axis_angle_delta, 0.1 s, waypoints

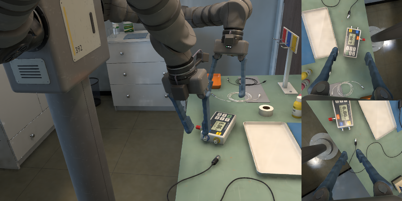R 438 -112 126, 19 12 -97, 95 -29 14, 30. L 508 109 132, -10 -33 -94, -95 30 0, 95. Camera 490 -672 489, -26 86 -44, 96 25 -9

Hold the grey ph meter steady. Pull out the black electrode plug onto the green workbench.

done
